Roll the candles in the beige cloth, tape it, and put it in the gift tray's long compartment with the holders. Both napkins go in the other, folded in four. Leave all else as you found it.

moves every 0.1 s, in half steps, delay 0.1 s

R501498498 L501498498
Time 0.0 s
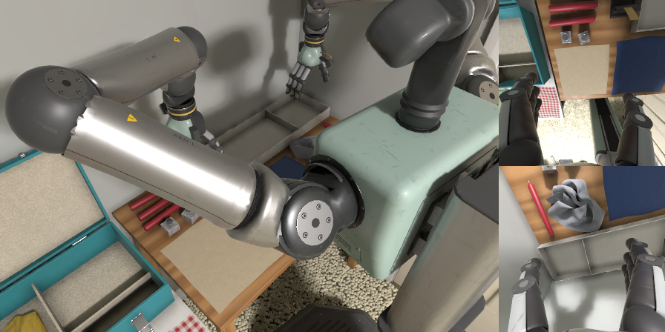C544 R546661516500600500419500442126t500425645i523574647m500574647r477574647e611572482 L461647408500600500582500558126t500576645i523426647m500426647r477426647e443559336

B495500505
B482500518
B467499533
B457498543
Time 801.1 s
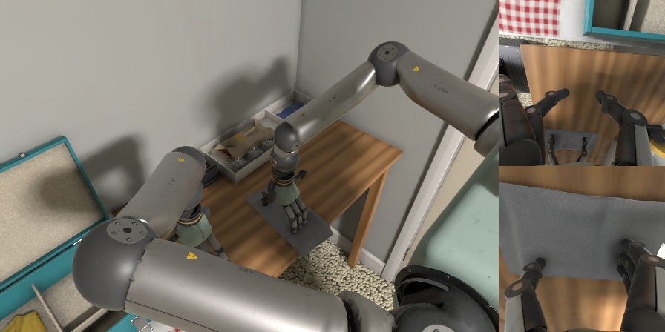C544 R518718424500600500572500431115t500433645i523566647m500566647r477566647e578603438 L460693377496600505429493571039t500530645i523398630m500473646r477397629e461590305

R496502498500494500500t500497500i500503500m500503500r500504500
R496502498501494501500t500497500
R496502498500492500500t500496499i500503499m500502500r500504499
R494502500500492500500t500496499i500503499r500504499
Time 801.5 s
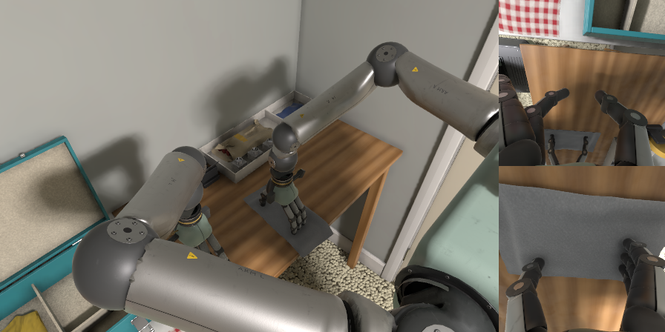C544 R517718424500600500575500434121t500430645i523570647m500569647r477569647e577603438 L460693377496600505429493571039t500530645i523398630m500473646r477397629e461590305

R496502498500492500500t500495499i500503499m500502500r500505499
R496500498500492500500i500501500
R496500498500494500500t500495499i500501500m500503500r500504499
R497500500500494500500r500501500
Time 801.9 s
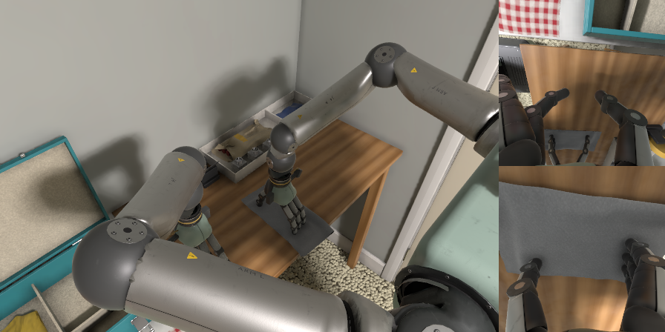C544 R515718424500600500579500438126t500426644i523572646m500571646r477574646e576603437 L460693377496600505429493571039t500530645i523398630m500473646r477397629e461590305

R499500499t500497499i500501500m500503500
Rt500498500m500503500
R501500499501498501500t500500501
Rt500502501
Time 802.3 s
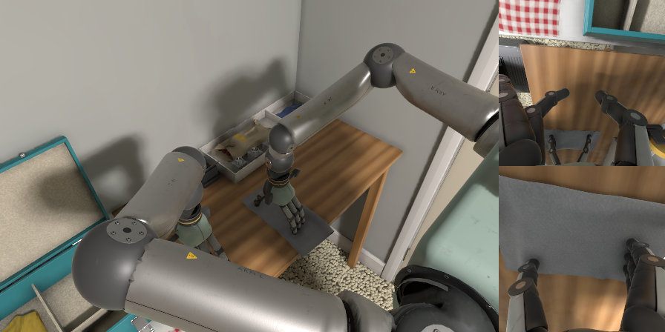C544 R515718423500600500580500440126t500422643i523574646m500574646r477575646e575603436 L460693377496600505429493571039t500530645i523398630m500473646r477397629e461590305

Rr500499501
hold
Rt500502501m500499501r500498501
hold
R503496500500500500500t500502501m500498501
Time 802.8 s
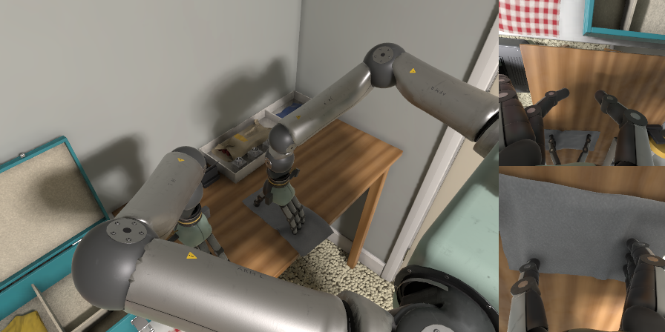C544 R514718423500600500581500441126t500423644i523574646m500576647r477575646e575602436 L460693377496600505429493571039t500530645i523398630m500473646r477397629e461590305

R503490500r500498501
R501482499t500502501m500498500r500499500
R501478499500500500500t500502500i500498500m500498499r500498499
R503480500t500503501i500497501m500499500r500499500
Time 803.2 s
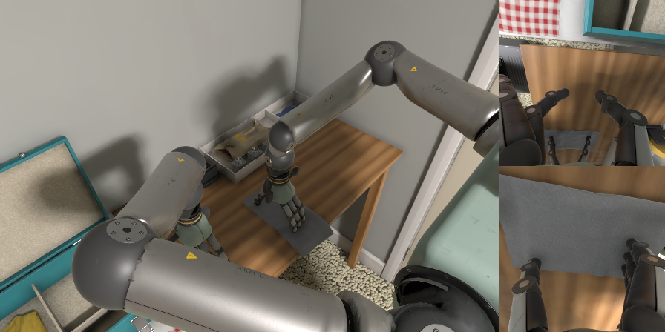C544 R514715423500600500581500441126t500425645i523574646m500573647r477573647e575601436 L460693377496600505429493571039t500530645i523398630m500473646r477397629e461590305

R506484497t500501500m500500499
R509486495t500502500m500499500
R510484493501502501500t500503501i500498501r500497501
R512484492503502503500t500500499i500499500r500499500
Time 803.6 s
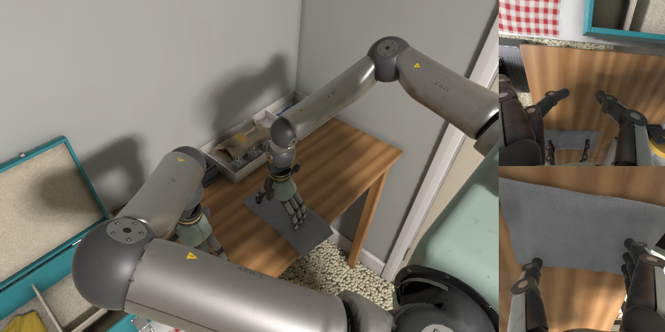C544 R515712423500600500581500441126t500427646i523571647m500572647r477572647e576599437 L460693377496600505429493571039t500530645i523398630m500473646r477397629e461590305

R513486488504502504500t500502499i500496499m500496499r500496499
R516488485504504504500t500503499r500497499
R519488485505504506500t500504500i500496500m500496500r500496500
R521488484505504506500t500504500i500495500m500495500r500495500
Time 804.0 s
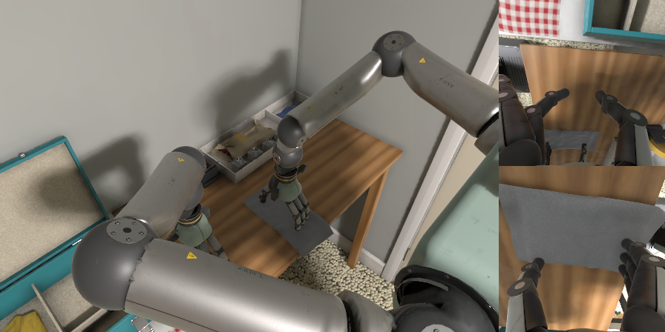C544 R518709420497600503579504439119t500430645i523567646m500567646r477568647e579597438 L460693377496600505429493571039t500530645i523398630m500473646r477397629e461590305

R521490484505506506500t500503500i500495500m500495500r500495500
R521492484505506506500t500503500i500495500m500495500r500496500
R521492484504504504500t500504500i500495500m500495500r500496500e507492502
R521494484504504504500i500496500m500495500r500496500e507490502
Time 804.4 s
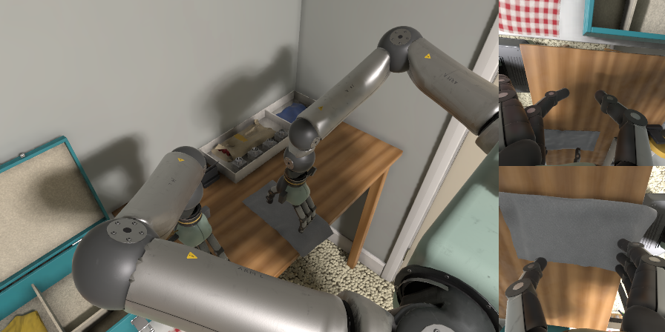C544 R522708417493599508576510436110t500434645i523561647m500562647r477562647e582595440 L460693377496600505429493571039t500530645i523398630m500473646r477397629e461590305

R521496484505504506500t500504500i500495500m500495500r500496500
R519498485505502506500i500496500m500495500r500496500
R519500485505502506500t500504499i500495500m500495500r500495500
R519502483505504506500t500505499i500496500m500495500
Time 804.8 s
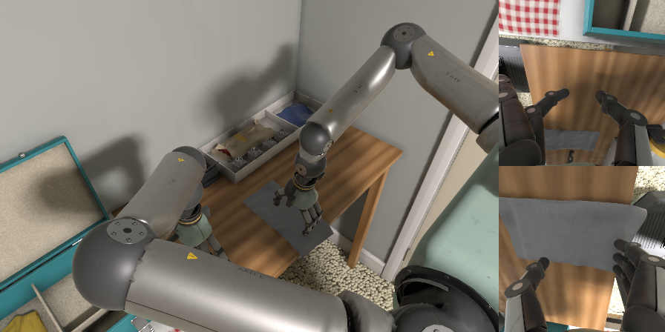C544 R526707414489599511574516435100t500438646i523556647m500556647r477558647e584593440 L460693377496600505429493571039t500530645i523398630m500473646r477397629e461590305

R521502481507504507500i500495500m500495500r500495500
R522502480507502507500t500504500i500496500m500496500r500495500
R524504481507502507500t500505500i500495500m500496500r500495500
R524504481507502507500i500496500m500496500r500495500
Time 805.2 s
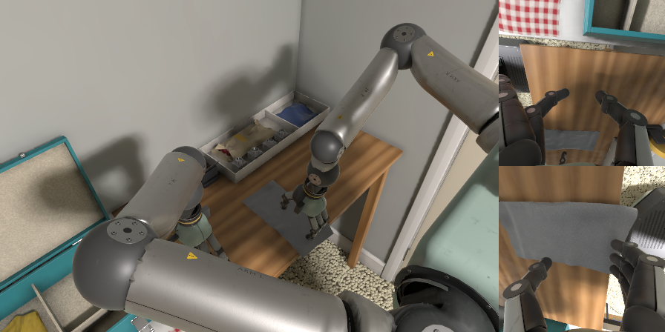C544 R530708411484597516572522434091t500443645i523551647m500551647r477553647e584594440 L460693377496600505429493571039t500530645i523398630m500473646r477397629e461590305

R521504481507502507500t500505500i500495500m500495500r500495500
R521504481507502507500t500504500r500495500
R519504483507502507500t500505500i500495500m500495500r500495500
R519504483507502507500r500495500
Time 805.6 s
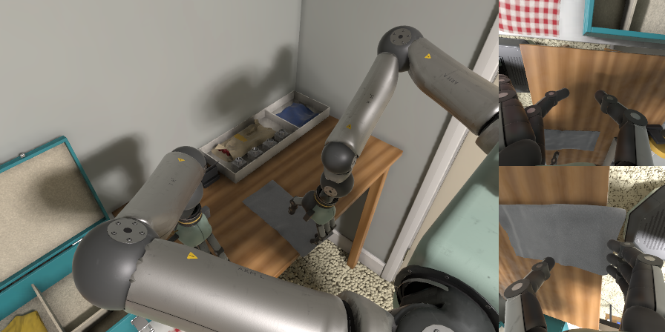C544 R534709407479596521569529434081t500447645i523546646m500546646r477547647e583595440 L460693377496600505429493571039t500530645i523398630m500473646r477397629e461590305

R518504484507502507500t500506500i500495500m500495500r500495500
R515502487505502506500i500496500m500496500r500495500
R512502489504502504500t500506500i500495500m500495500r500495500e488500492
R509502492t500504500i500496500m500496500r500496500
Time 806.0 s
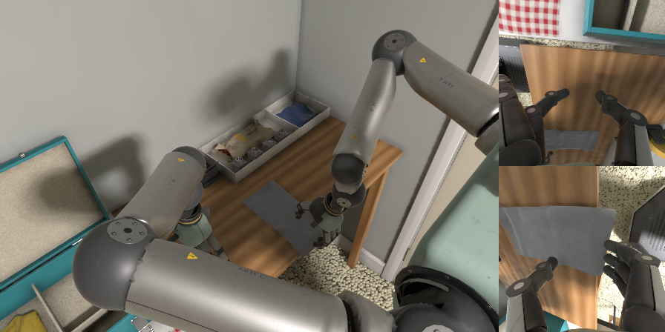C544 R537710404474593526566536435071t500453645i523541646m500541646r477541647e579596438 L460693377496600505429493571039t500530645i523398630m500473646r477397629e461590305

R504500496501500501500t500504500
Rt500505500
R504500499t500505500
Rt500503500i500498500m500498500r500498500
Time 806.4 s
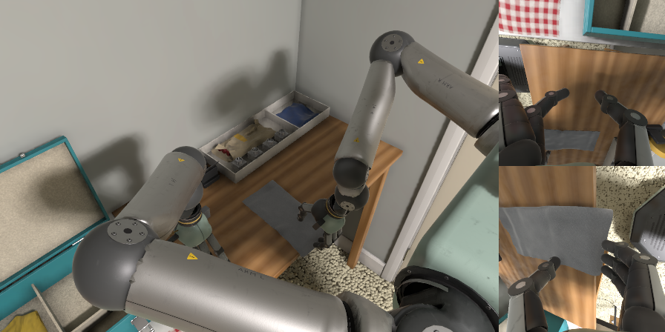C544 R538710403473593527566538435063t500458645i523538647m500538646r477538647e578596437 L460693377496600505429493571039t500530645i523398630m500473646r477397629e461590305

Rt500501500i500499500m500499500r500499500
R501498499t500502500
R503500497501500501500t500501500i500499500m500499500r500499500
R507502496503500503500t500505500i500497500m500497500r500497500
R510504493504500504500t500502500i500499500m500499500r500498500
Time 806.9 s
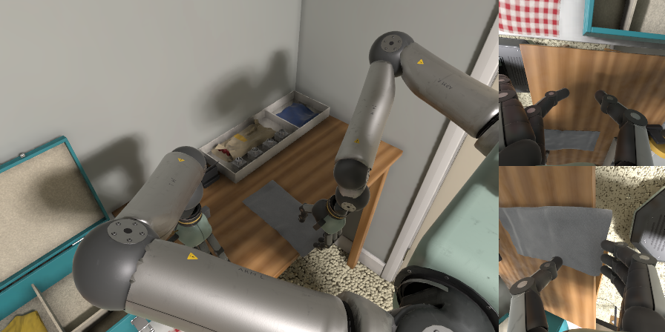C544 R538711403473592527565538435059t500460645i523537647m500537647r477537647e578596437 L460693377496600505429493571039t500530645i523398630m500473646r477397629e461590305

R513506491507500507500t500506500i500497500m500497500r500497500
R516510491510500508500t500502500
R516512491510500508500t500505500i500495500m500495500r500495500
R515512489508502509500t500501500i500499500m500499500r500499500
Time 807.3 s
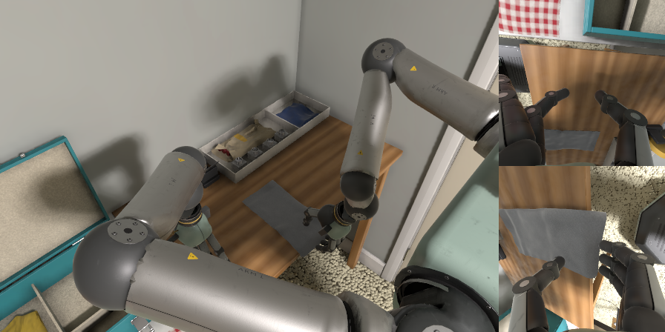C544 R541712402469589532564545437052t500464645i523534647m500534647r477534647e573599434 L460693377496600505429493571039t500530645i523398630m500473646r477397629e461590305

R513510491509500510500t500505500i500498500m500498500r500498500
R512512492510500508500t500501500r500498500
R509512495508500506500t500504500i500495500m500495500r500495500
R506510497507500507500i500498500m500498500r500498500e469512469
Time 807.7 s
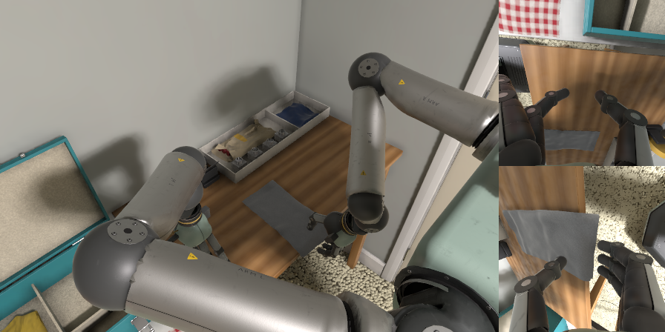C544 R543715400463585537560552440048t500467645i523532647m500532647r477532647e565604428 L460693377496600505429493571039t500530645i523398630m500473646r477397629e461590305

R503510497507500507500t500507498i500496499m500496499r500497499e469510466
R501512499505500506500t500502500i500498500m500498500r500498500e473512470
R504514499504500504500t500502500r500498500e481516479
R504514499504500504500t500504500i500497500m500497500r500497500e481522482
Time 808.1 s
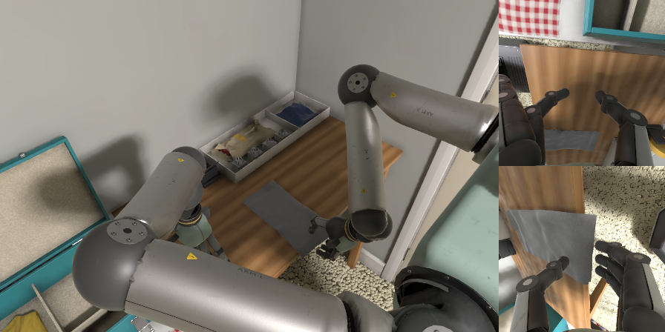C544 R543718400459582541558557442040t500471644i523528646m500529646r477528646e558607420 L460693377496600505429493571039t500530645i523398630m500473646r477397629e461590305

R503512497504500504500t500499500i500501500m500501500r500499500e488522484
R501508499504500504500t500504500i500498500m500498500r500498500
R503504500t500499500i500501500m500501500r500500501
R501502501501500501500i500499500m500499500r500499500
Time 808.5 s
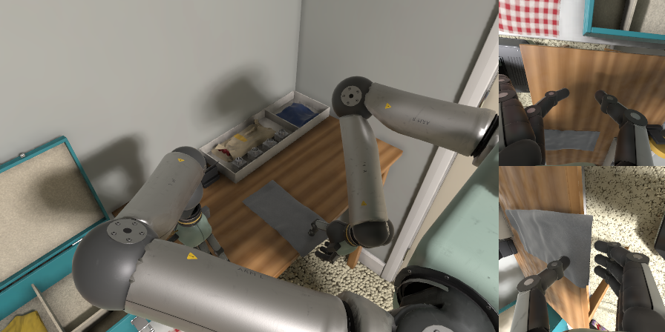C544 R543721400457579543556561444037t500473645i523527646m500527646r477526647e555611416 L460693377496600505429493571039t500530645i523398630m500473646r477397629e461590305

R500500503501500501500r500501500
R497500505501500501500r500500499
R494498508501500501500
R492498510
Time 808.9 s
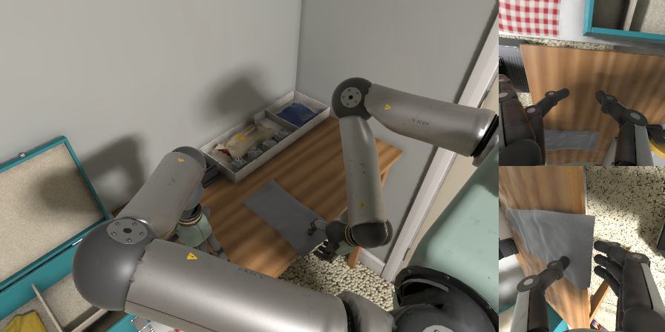C544 R542721401456578544555562444037t500472645i523527646m500527646r477526646e555612416 L460693377496600505429493571039t500530645i523398630m500473646r477397629e461590305

R492498510501500501500t500501500i500499500m500499500
R494498508t500503500r500499500
R498500504t500501500r500500501
hold
